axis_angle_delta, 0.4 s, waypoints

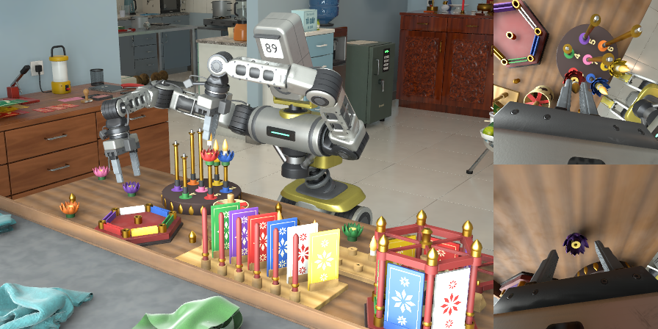R 492 -295 66, -4 20 -98, -97 -22 0, 70. L 409 -15 226, 5 -20 -98, -97 -22 0, 15. Base. Camera 1665 1308 680, -70 -66 -29, -68 73 -1

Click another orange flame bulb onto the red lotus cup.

right position: 0.0 -0.1 0.0; rotation: -0.75 -0.06 -0.65 0.4
left position: 0.0 0.0 -2.0; rotation: 0.04 -0.93 0.37 0.6; gripper: 0.0
